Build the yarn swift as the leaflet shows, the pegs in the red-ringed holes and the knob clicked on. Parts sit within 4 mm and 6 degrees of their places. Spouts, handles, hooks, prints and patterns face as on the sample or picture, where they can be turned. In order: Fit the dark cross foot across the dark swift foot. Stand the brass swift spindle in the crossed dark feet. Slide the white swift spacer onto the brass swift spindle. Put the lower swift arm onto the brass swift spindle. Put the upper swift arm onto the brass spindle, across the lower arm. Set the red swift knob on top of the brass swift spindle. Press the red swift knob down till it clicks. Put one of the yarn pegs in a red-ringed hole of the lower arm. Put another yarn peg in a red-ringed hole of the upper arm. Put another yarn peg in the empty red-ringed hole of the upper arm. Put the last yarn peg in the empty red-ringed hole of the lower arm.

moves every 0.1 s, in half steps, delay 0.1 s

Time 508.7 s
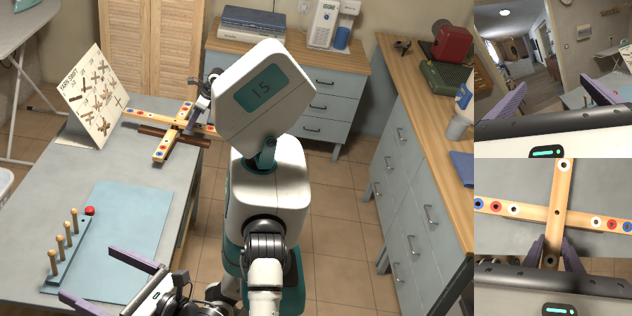C538 R483767644466594506518500598040e579706621 L453686389410507543543510590128e549748363

R499504498
R499504498
R499506498
R500508500
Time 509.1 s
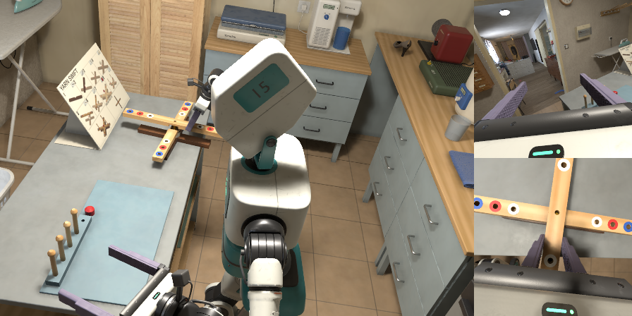C538 R483768644466594507518500598040e579706621 L453686389410507543543510590128e549748363

R500508500
R500506500
R500506500
R500504500
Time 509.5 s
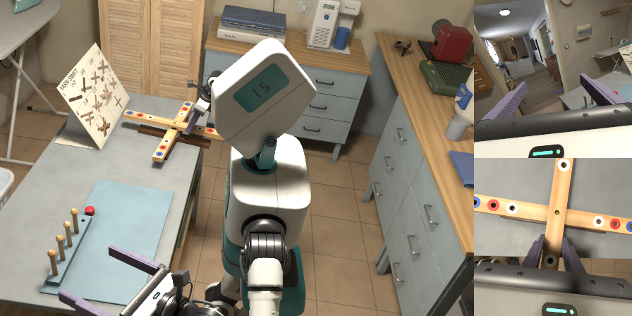C538 R483770644466594507518500598040e579706621 L453686389410507543543510590128e549748363

R500502500
hold
hold
hold
R500502500
